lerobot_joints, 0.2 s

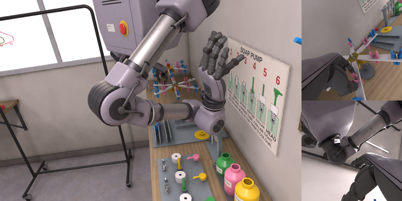R joints -60 -4 128 7 109 -10, 70 -301 593, 60 -28 75, -75 12 65, 96, tips 15 -12 123, 26 105 124, 5 106 125, -16 106 122, -40 102 103. L joints 14 39 63 73 -72 -77, 454 500 181, 0 1 -100, -61 79 1, 9, tips 15 -29 124, 22 -62 125, 5 -45 63, -12 -43 56, -28 -41 51. Torso joints 705. Base. Camera -421 -644 747, 49 75 -44, 79 -60 -14
{"right_j1.pos": -59.9, "right_j2.pos": -3.7, "right_j3.pos": 128.2, "right_j4.pos": 7.3, "right_j5.pos": 109.4, "right_j6.pos": -10.2, "right_grip.pos": 100, "right_thumb_x.pos": 15.0, "right_thumb_y.pos": -12.1, "right_thumb_z.pos": 123.1, "right_index_x.pos": 25.9, "right_index_y.pos": 105.5, "right_index_z.pos": 124.4, "right_middle_x.pos": 5.0, "right_middle_y.pos": 106.4, "right_middle_z.pos": 125.3, "right_ring_x.pos": -16.1, "right_ring_y.pos": 106.2, "right_ring_z.pos": 121.7, "right_little_x.pos": -39.7, "right_little_y.pos": 102.0, "right_little_z.pos": 103.2, "left_j1.pos": 14.3, "left_j2.pos": 38.6, "left_j3.pos": 63.3, "left_j4.pos": 72.9, "left_j5.pos": -71.7, "left_j6.pos": -76.8, "left_grip.pos": 10, "left_thumb_x.pos": 14.8, "left_thumb_y.pos": -29.3, "left_thumb_z.pos": 124.0, "left_index_x.pos": 21.8, "left_index_y.pos": -62.5, "left_index_z.pos": 125.0, "left_middle_x.pos": 5.0, "left_middle_y.pos": -44.6, "left_middle_z.pos": 62.7, "left_ring_x.pos": -11.8, "left_ring_y.pos": -43.1, "left_ring_z.pos": 55.7, "left_little_x.pos": -27.8, "left_little_y.pos": -40.6, "left_little_z.pos": 51.0, "t1.pos": 705.5, "forward.pos": 0.0, "left.pos": 0.0, "turn_left.pos": 0.0}

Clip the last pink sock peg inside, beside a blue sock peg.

{"right_j1.pos": -59.9, "right_j2.pos": -3.7, "right_j3.pos": 128.2, "right_j4.pos": 7.3, "right_j5.pos": 109.4, "right_j6.pos": -10.2, "right_grip.pos": 100, "right_thumb_x.pos": 15.0, "right_thumb_y.pos": -12.0, "right_thumb_z.pos": 123.1, "right_index_x.pos": 25.9, "right_index_y.pos": 105.4, "right_index_z.pos": 124.4, "right_middle_x.pos": 5.0, "right_middle_y.pos": 106.3, "right_middle_z.pos": 125.3, "right_ring_x.pos": -16.1, "right_ring_y.pos": 106.2, "right_ring_z.pos": 121.8, "right_little_x.pos": -39.7, "right_little_y.pos": 102.0, "right_little_z.pos": 103.2, "left_j1.pos": 14.2, "left_j2.pos": 38.6, "left_j3.pos": 63.3, "left_j4.pos": 72.8, "left_j5.pos": -71.7, "left_j6.pos": -76.8, "left_grip.pos": 0, "left_thumb_x.pos": 16.8, "left_thumb_y.pos": -37.3, "left_thumb_z.pos": 122.0, "left_index_x.pos": 21.8, "left_index_y.pos": -55.5, "left_index_z.pos": 123.0, "left_middle_x.pos": 5.0, "left_middle_y.pos": -44.7, "left_middle_z.pos": 62.7, "left_ring_x.pos": -11.6, "left_ring_y.pos": -43.2, "left_ring_z.pos": 55.7, "left_little_x.pos": -27.6, "left_little_y.pos": -40.7, "left_little_z.pos": 51.0, "t1.pos": 705.4, "forward.pos": -0.3, "left.pos": 0.0, "turn_left.pos": 0.0}
